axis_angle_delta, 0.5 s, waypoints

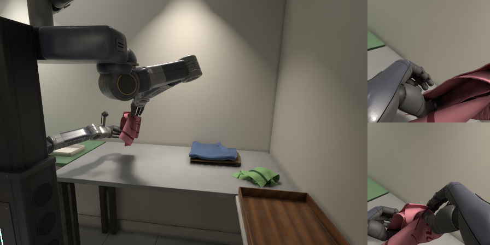R 586 -40 1050, 29 40 -87, 88 24 40, 0, tips 14 45 121, 18 60 125, 5 59 126, -13 53 121, -28 55 110. L 610 12 936, 62 -72 -31, -76 -65 0, 26, tips 15 -26 124, 21 -68 125, 4 -66 125, -13 -67 122, -28 -69 110. Base. Camera -549 -515 1259, 97 14 -21, 15 -99 2

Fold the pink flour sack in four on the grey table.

right position: 0.0 0.0 0.0; thumb: 0.5 2.6 -1.4; index: 0.2 -2.1 -0.9; middle: 0.0 -1.2 -0.6; ring: 0.0 0.0 0.0; little: 0.0 0.0 0.0
left position: -0.1 0.0 0.0; gripper: 1.1; thumb: 0.0 -1.2 -0.2; index: 0.0 0.8 -0.1; middle: 0.0 0.4 -0.1; ring: 0.0 0.8 0.0; little: 0.0 0.8 0.0
base: 0.0 0.0 0.0
